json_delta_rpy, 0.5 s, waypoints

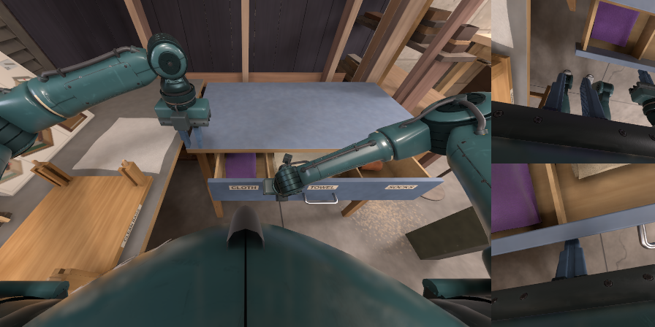R 420 -113 713, 41 -1 -91, 1 -100 2, 0. L 441 143 932, 0 1 -100, -1 -100 -1, 24. Base. Head 0 50. Camera 105 0 1243, 64 0 -77, 0 -100 0

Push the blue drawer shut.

{"right": {"position": {"x": 110.7, "y": -1.2, "z": 2.2}, "rotation": {"roll": -0.1, "pitch": -20.1, "yaw": 0.2}}, "left": {"position": {"x": 0.5, "y": 0.0, "z": -0.5}, "rotation": {"roll": 0.0, "pitch": 0.1, "yaw": 0.0}}}
